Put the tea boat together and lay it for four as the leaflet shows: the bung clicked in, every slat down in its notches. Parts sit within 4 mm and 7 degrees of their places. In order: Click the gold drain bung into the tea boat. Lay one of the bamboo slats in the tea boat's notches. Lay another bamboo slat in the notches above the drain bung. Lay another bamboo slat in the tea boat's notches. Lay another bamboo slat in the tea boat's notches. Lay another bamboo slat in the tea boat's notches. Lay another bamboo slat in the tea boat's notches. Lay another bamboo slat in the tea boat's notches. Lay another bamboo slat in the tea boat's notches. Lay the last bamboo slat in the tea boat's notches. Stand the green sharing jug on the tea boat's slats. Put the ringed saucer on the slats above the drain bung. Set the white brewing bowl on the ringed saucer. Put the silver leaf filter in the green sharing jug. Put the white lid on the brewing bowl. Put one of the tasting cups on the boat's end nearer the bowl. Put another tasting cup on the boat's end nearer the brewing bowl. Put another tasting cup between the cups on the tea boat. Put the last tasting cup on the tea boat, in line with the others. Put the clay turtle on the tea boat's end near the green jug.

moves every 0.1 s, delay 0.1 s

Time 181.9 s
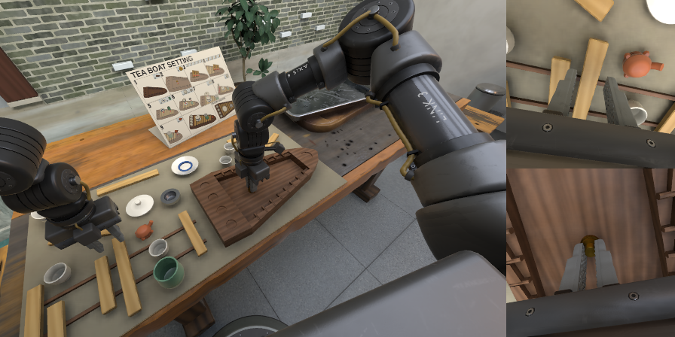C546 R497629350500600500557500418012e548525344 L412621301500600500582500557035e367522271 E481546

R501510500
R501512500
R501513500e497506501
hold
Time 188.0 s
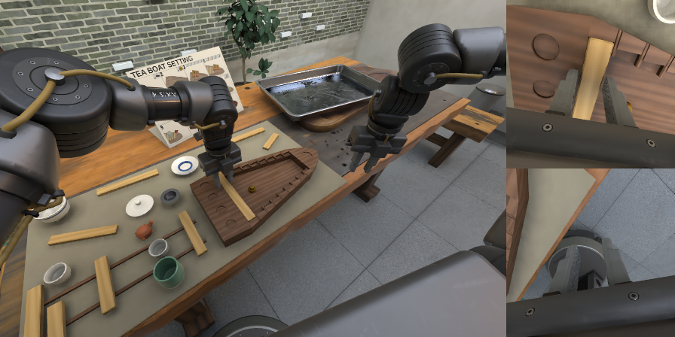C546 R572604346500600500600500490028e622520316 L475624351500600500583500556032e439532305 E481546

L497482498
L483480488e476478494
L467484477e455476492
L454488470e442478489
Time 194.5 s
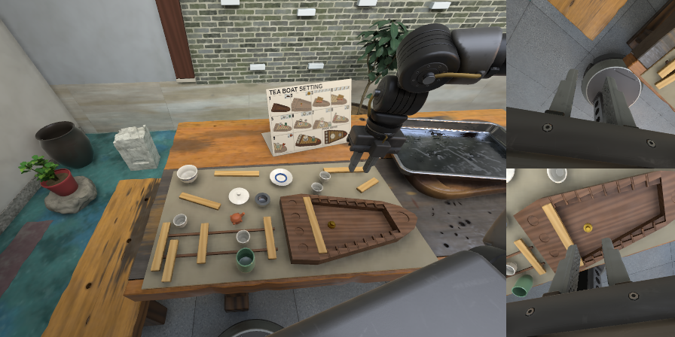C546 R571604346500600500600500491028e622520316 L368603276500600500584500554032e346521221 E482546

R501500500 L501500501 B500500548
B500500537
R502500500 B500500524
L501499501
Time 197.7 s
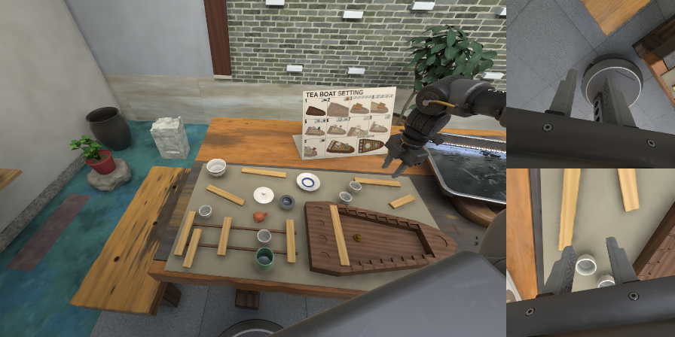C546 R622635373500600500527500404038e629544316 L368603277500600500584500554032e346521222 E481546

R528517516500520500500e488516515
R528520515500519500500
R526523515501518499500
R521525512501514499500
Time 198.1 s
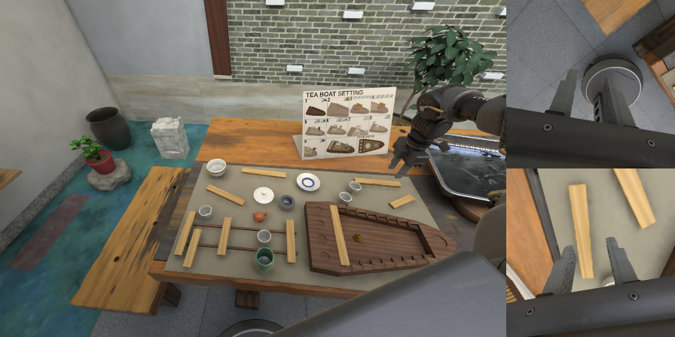C546 R632642379499600499503499400038e624550322 L368603277500600500584500554032e346521222 E481546

R513524507500509499500
R506516503500504500500
R502507501
hold
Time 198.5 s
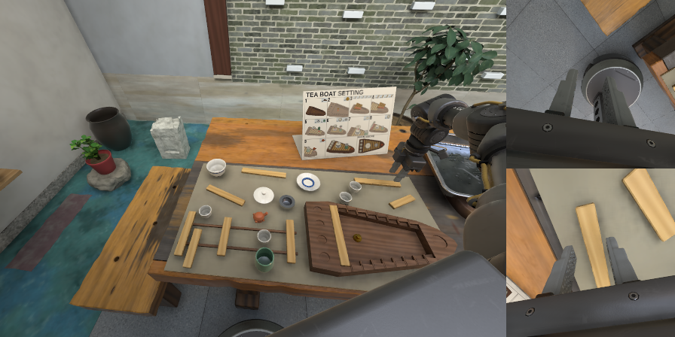C546 R638651382500600500489500401038e618558327 L368603277500600500584500554032e346521222 E481546

hold
hold
hold
R496508500500501500500
R493517500
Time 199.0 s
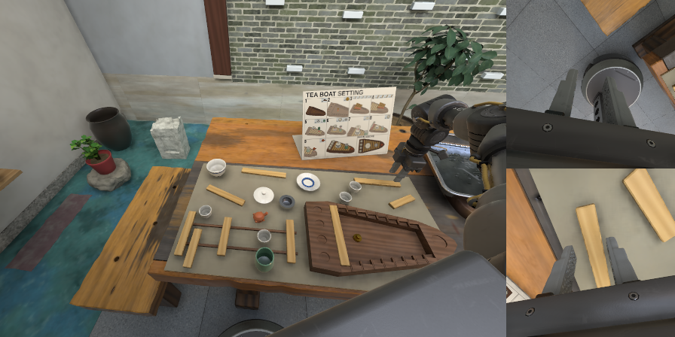C546 R638651382500600500489500401038e618558327 L368603277500600500584500554032e346521222 E481546

R494523499
R498522500
R500516500
R499509500
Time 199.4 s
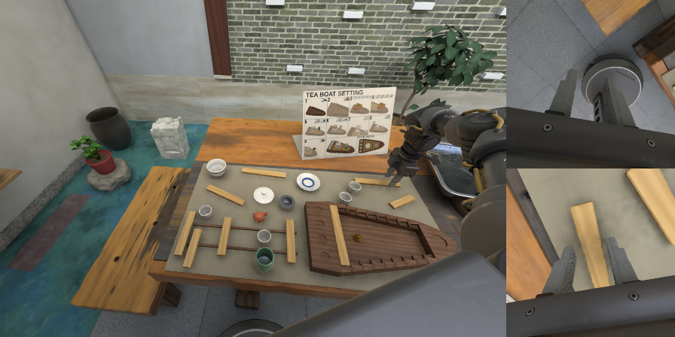C546 R636659382500600500488500401038e617562328 L368603277500600500584500554032e346521222 E482546

hold
R500501499
hold
R500501500500500500478
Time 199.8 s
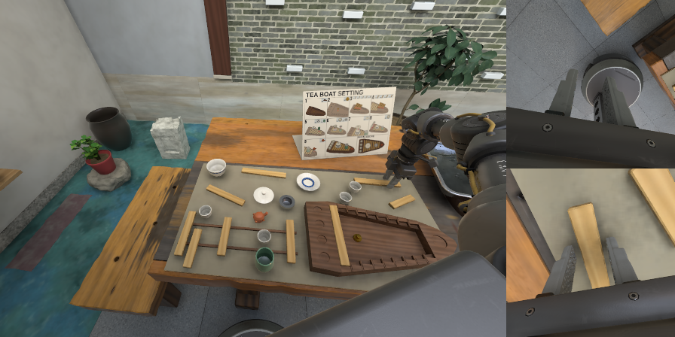C546 R636661382500600500488500401038e616564329 L368603277500600500584500554032e346521222 E481546

hold
hold
R500499500
R500498500
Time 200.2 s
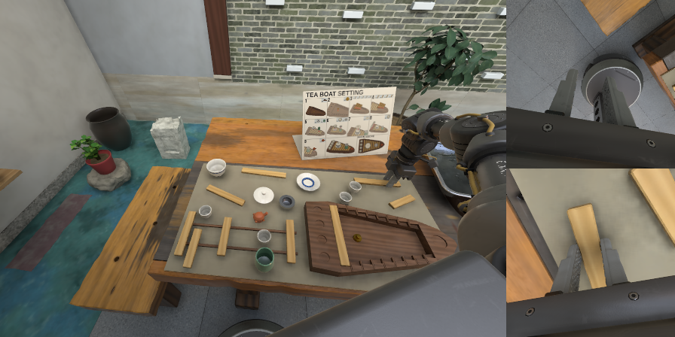C546 R636661382500600500488500401025e616564329 L368603277500600500584500554032e346521222 E481546

R500490500
R500481500
R500470500
R499465498500499500500
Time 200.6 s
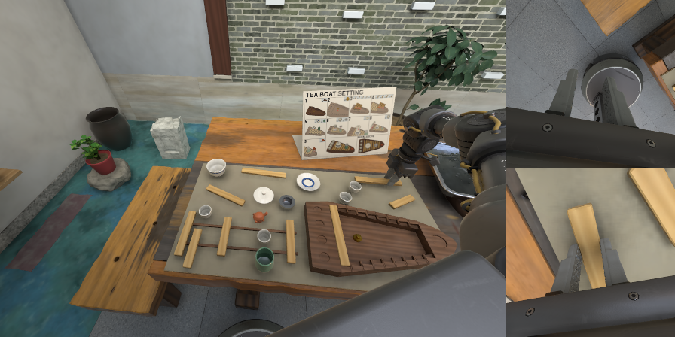C546 R636658382500600500488500401025e617562328 L368603277500600500584500554032e346521222 E481546

R491471491500493500500
R483482484500486500500
R478492479500481500500
R477496478500479501500
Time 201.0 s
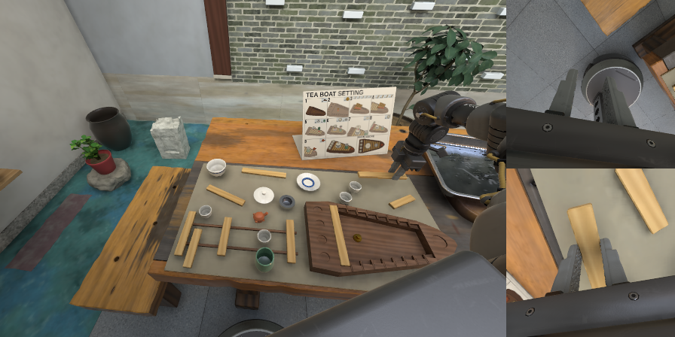C546 R633647379500600500497500400025e624554323 L368603277500600500584500554032e346521222 E482546

R476498477499479501500
R476498478499480500500
R476498478500480500500
R476498479500480501500
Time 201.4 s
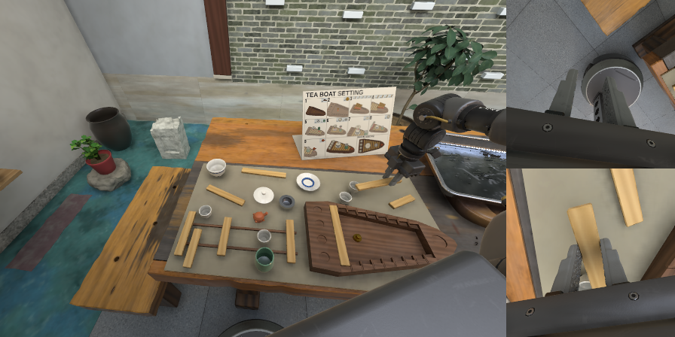C546 R625646371500600500522500402025e631552315 L368603277500600500584500554032e346521222 E481546

R477499478500480501500
R477500478499480500500
R476500478500480500500
R476499478500480500500
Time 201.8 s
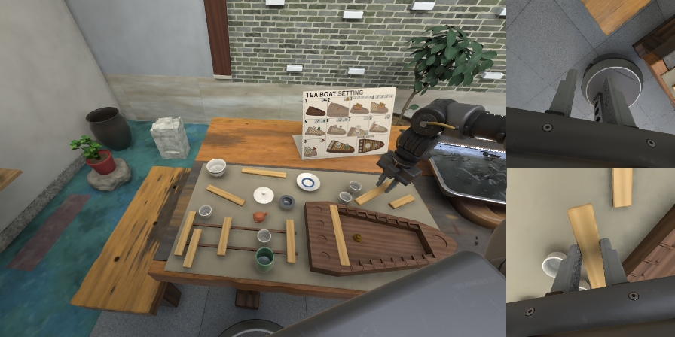C546 R614646362500600500551500414025e635552310 L368603277500600500584500554032e346521222 E482546

R476499478500480501500
R477499478499479501500
R477500478499480500500
R477500478499480500500
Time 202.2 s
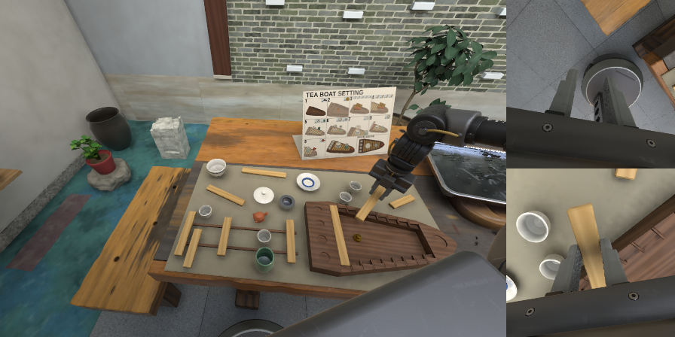C546 R605645353500600501572500431025e637552308 L368603277500600500584500554032e346521222 E482546

R476500478500480500500
R476499478500479500500
R476499478500480500500
R476499478499480501500
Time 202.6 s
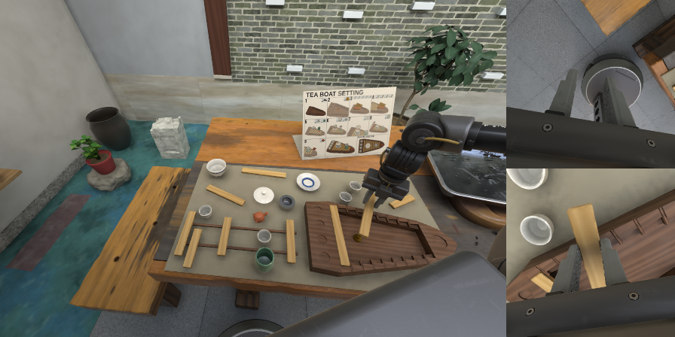C546 R596645345501600500588500453025e637552307 L368603277500600500584500554032e346521222 E482546

R477500478499480501500
R477501478500480500500
R480505481500483500500e493499509
R485508486500487500500e492500510
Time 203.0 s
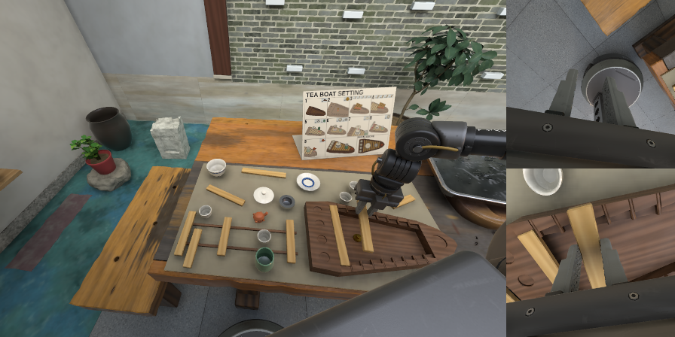C546 R587645336500600500598500479025e635552309 L368603277500600500584500554032e346521222 E482546

R492507492499493501500e496500505
hold
hold
R500499500500500500500
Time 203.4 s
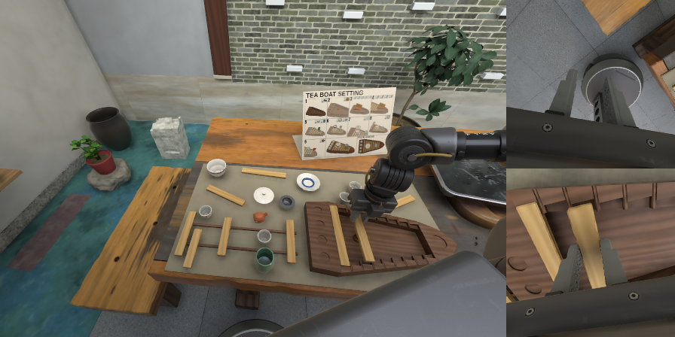C546 R583648332500600500600500491025e634553312 L368604277500600500584500554032e346521222 E482546

hold
R500503500
R502508501
R502512501
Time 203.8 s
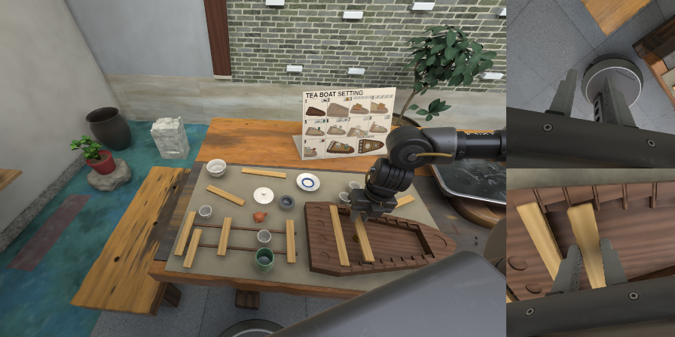C546 R583648332500600500600500491025e633553312 L368603277500600500584500554032e346521222 E481546

R502511500
R500508500
R500506499
R500505500
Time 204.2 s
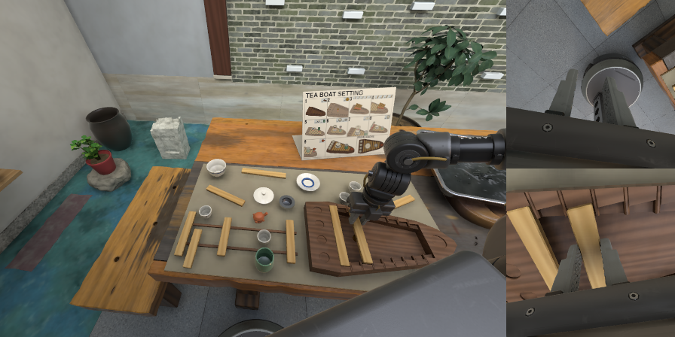C546 R583652332500600500600500491025e633554313 L368603277500600500584500554032e346521222 E481546

hold
R500501501500500500510
R500500500501500500507
R500500500
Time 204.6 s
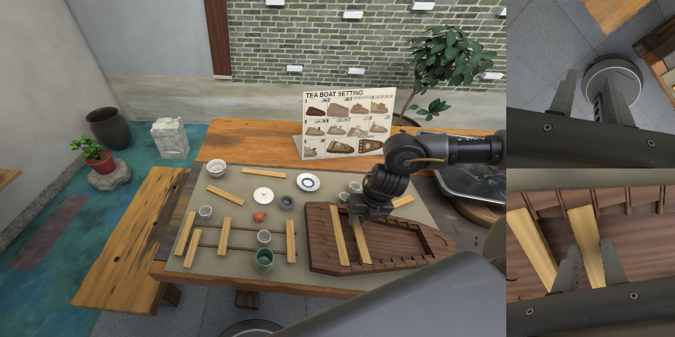C546 R583653332500600499600500491025e633555313 L368603277500600500584500554032e346521222 E481546

hold
R500495500
R500485500
R489480500500500500506
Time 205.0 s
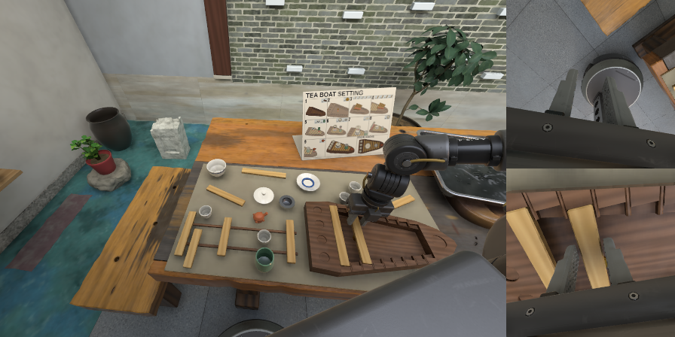C546 R583653332500600500600500491032e633555313 L368603277500600500584500554032e346521222 E482546

R469483501
R450490502e461491542
R442496503e450490549
R440498502e445493547
